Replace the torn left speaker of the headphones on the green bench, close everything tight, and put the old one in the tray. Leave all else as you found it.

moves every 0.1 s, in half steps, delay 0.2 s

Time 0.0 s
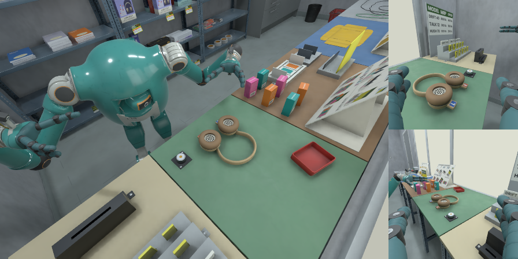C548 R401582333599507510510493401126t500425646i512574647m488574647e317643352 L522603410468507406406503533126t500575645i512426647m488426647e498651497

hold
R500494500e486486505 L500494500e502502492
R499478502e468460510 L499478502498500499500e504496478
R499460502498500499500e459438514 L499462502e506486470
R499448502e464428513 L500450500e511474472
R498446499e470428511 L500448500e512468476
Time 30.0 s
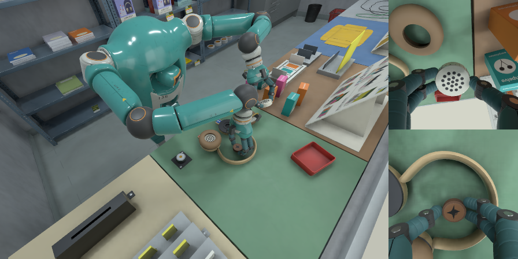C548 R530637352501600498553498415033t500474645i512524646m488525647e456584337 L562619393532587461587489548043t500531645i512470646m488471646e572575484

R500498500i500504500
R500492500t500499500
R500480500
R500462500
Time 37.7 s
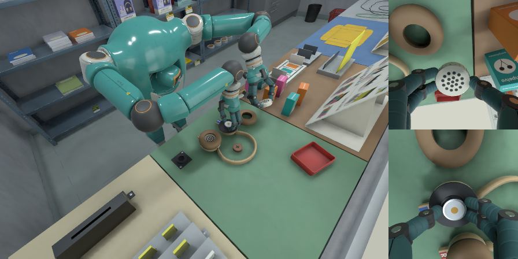C548 R524632380501600498553498415033t500475645i512525646m488525646e460581340 L562619393532586461587489548043t500531645i512470646m488471646e572575484

Rt500494501i500503501
Ri500503501
Ri500503500m500503500
Rm500502500
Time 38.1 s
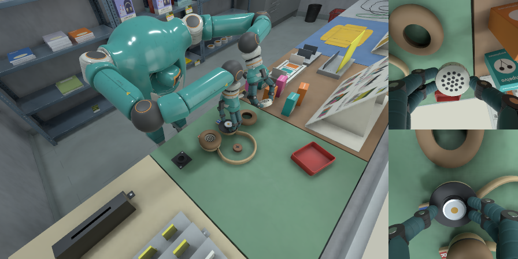C548 R524632380501600498553498415046t500468645i512529647m488531647e460581340 L562619393532586461587489548043t500531645i512470646m488471646e572575484

R500492500t500501500i500499500m500499500
R500472500t500507499i500494499m500493499
R493452496503500495500t500514497i500488498m500488498
R480446491508500486500t500520494i500484496m500484496
R469448484514500477500t500498501i500502501m500502501
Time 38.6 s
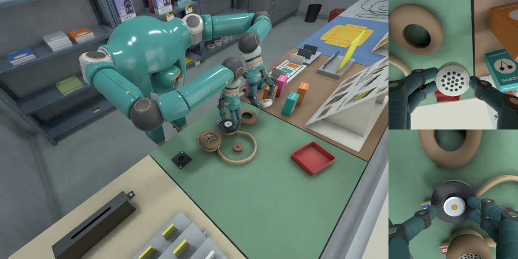C548 R524628380502600498553498415040t500471645i512528646m488528646e460579339 L562619393532586461587489548043t500531645i512470646m488471646e572575484

R463456482518500470500t500491503
R463466482521500468500i500509502 L487502493503498505500
R467480483521500468500 L471508478509494513500
R473492485521500468500 L454512463516490519500
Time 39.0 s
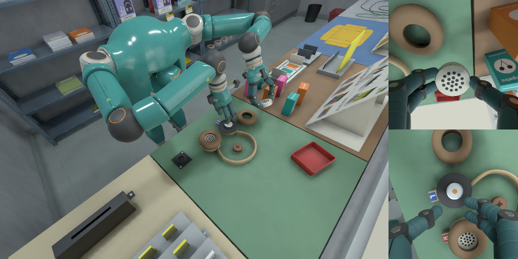C548 R517618377520597510553497415035t500473645i512525646m488526646e448578330 L562619393532587462587489548043t500531645i512470646m488471646e572575484

R475500485521500468500 L441516456519488522500
R474504487521500468500 L433516454521486522500
R476506488521498468500e402538487 L432516451523486524500
R476506488521498468500 L434516452523486523500
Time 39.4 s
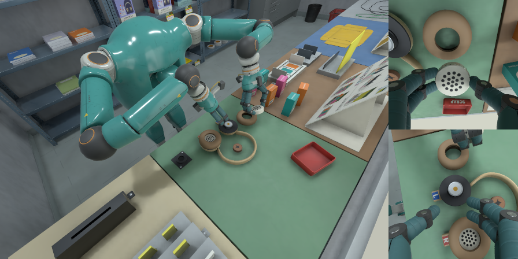C548 R512616374542587525553498415040t500471646i512528646m488528647e428586322 L551622385521594474584496553043t500531645i512470646m488471646e571579469

R476506488521500468500 L434518452523486523500
R476506488521500468500 L439518455522486520500
R478506490521500468500 L450512462518488517500
R484504492514500477500 L465508474512492511500
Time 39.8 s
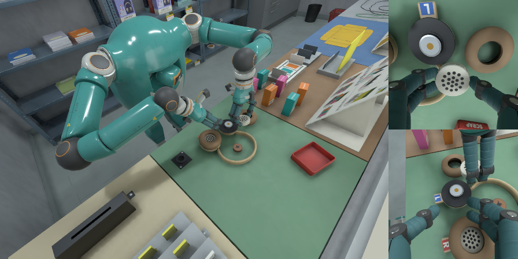C548 R507617372561570538553499415040t500471646i512528646m488528647e407594320 L536626375506600493579500562043t500531645i512470646m488471646e565582448

R493502496507500489500
hold
hold
L500500500
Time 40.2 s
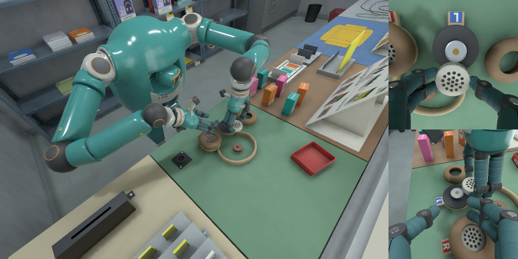C548 R504617371569557544554500416040t500471646i512528646m488528647e394600323 L530627370500600500575500566043t500531645i512470646m488471646e560584438

hold
hold
L498498499
hold
hold
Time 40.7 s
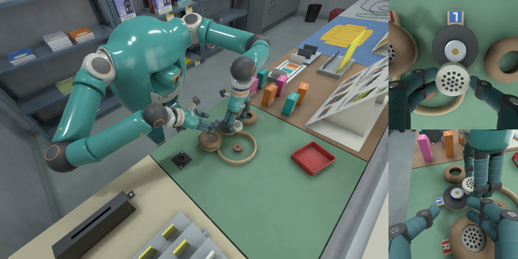C548 R504617371569558544554500416040t500471646i512528646m488528647e394600323 L530627371500600500576500566043t500531645i512470646m488471646e560584438

hold
R501518502 L488502515
R501536502 L477504533
R499540502 L473508539
R499534502 L474512535502500501500
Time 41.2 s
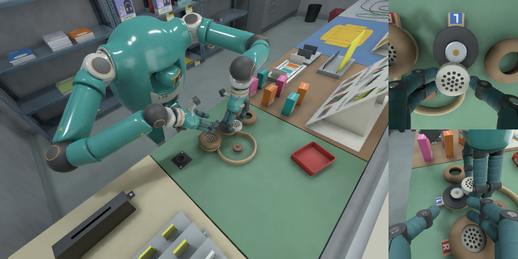C548 R504618371569558544554500416040t500471646i512528646m488528647e394601323 L529627372500600499576500565043t500531645i512470646m488471646e560584438

R500532500 L484518521
R498532499 L496522507
R498534501 L500522500
L501518496500508500500
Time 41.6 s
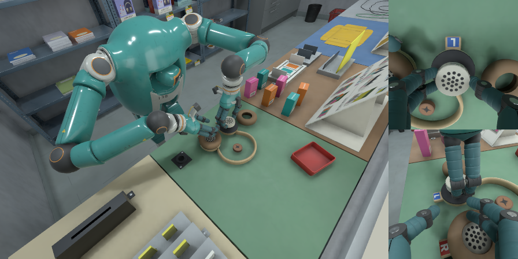C548 R505624371570556544554499416039t500471646i512528646m488527646e393604324 L524630379500600500576500565043t500531645i512470646m488471646e562586441

Rm500503502 L501510496500546500500
Rm500504503 L503504497500588500500
L503504497500608500500
Rm500504504 L501504496500612500500
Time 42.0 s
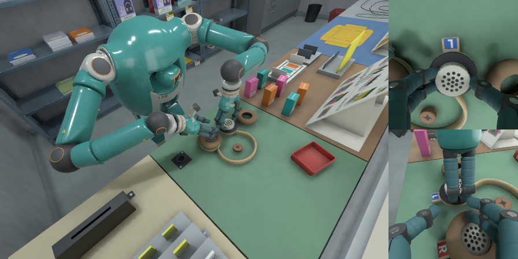C548 R505624371572555543553496416039t500471646i512528646m488526644e392605325 L524633379500600500584500554042t500530645i512471646m488471646e561588442

L501504498498614499500
Rm500505504 L501504498498614499500
Rm500506504 L501504498501614498500
L499504498501614498500
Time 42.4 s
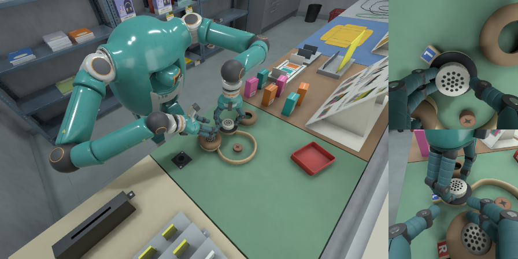C548 R505624371572555543553496416039t500471646i512528646m488526645e392605325 L524633379500600500597500477042t500530645i512471646m488471646e562586442

Rm500507504 L499504498500612500500
Rm500507504 L500504500500614500500
L500504500498614499500
Rm500508504 L500504500498614499500
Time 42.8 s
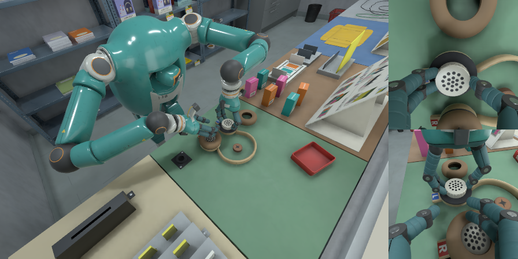C548 R505624371572555543553496416039t500471646i512528646m488526645e392605325 L523633378500600500557500418042t500530645i512471646m488471646e562584442

L500504500500614500500
Rm500509504 L500504500500614500500
L500504500500614500500
Rm500510504 L499504502500614500500
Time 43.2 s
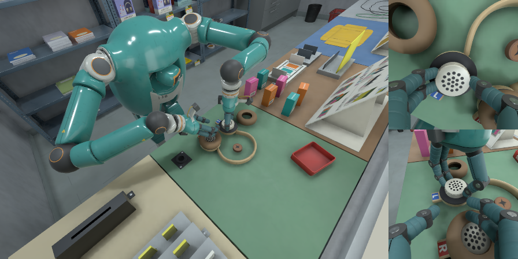C548 R505624371572555543553496416039t500471646i512528646m488526646e392605325 L523633378500600500468500405042t500531645i512471646m488471646e562582442

L499502502500614500500
Rm500511504 L502502501500614500500
L502504501500614500500
L502502501500612500500
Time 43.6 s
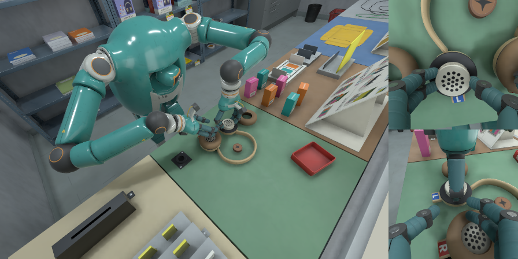C548 R505624371572555543553496416039t500471646i512528646m488526646e392605325 L523633379500600500408500460042t500530645i512471646m488471646e563581442

Rm500512504 L502502501500612500500
L502502501500612500500
L504502501500614500500
L504502501500614500500
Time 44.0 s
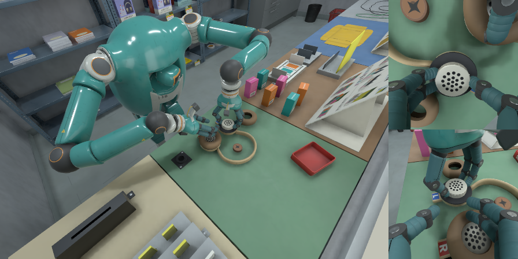C548 R505624371572555543553496416039t500471646i512528646m488527646e392605325 L523633379500600500409500541042t500530645i512471646m488471646e563580442

Rm500513504 L504502499501612498500
L504502499501610498500t500473491i500522494m500523493
L502502499501612498500t500490498i500508499m500508498
Rm500513504 L502502499500604500500t500501500i500499500m500499500
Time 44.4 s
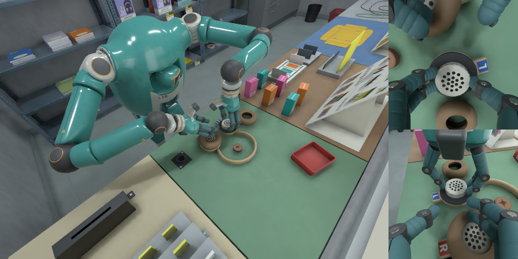C548 R505624371572555543553496416039t500471646i512528646m488527646e392605325 L523633379500600500470500595042t500530645i512471646m488471646e563579442

L502502499500566500500t500502500i500498500m500498500
Rm500514504 Lt500503500i500497500m500498500
L503502497500504500500t500504500i500497500m500497500
Lt500504500i500496500m500496500
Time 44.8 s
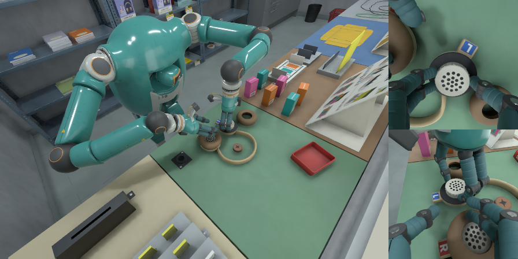C548 R505624371572555543553496416039t500471646i512528646m488527647e392605325 L523633379500600500538500593047t500532645i512468646m488468646e563578442

Rm500514503 Lm500496500
L502502499
hold
Rm500514503 L502500499500474500500e502494501
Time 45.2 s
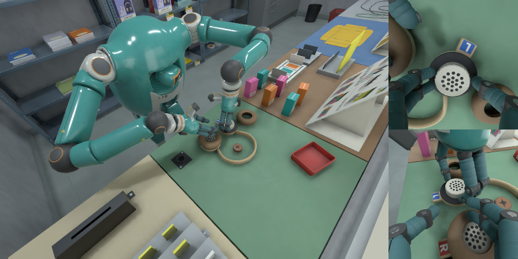C548 R505624371572555543553496416040t500471646i512528646m488527647e392605325 L524633379500600500540500592055t500537645i512465646m488464646e563578442

Rm500514503 L501498498500430500500
L499498498499400502500
Rm500514503 L501500496499390502500
L502502499501388502500
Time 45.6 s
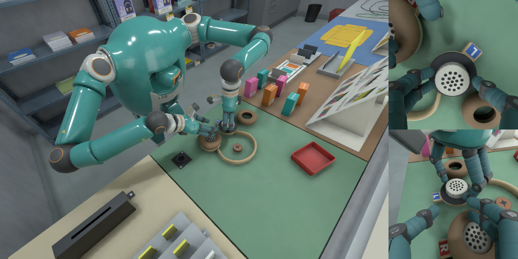C548 R504624372572555543553496416040t500471646i512528646m488528646e392605325 L523633379501600500507500600056t500537645i512464646m488464646e563577442

L502502499501388502500
L501502498501386502500
L503502497502388501500
L503502497500388500500
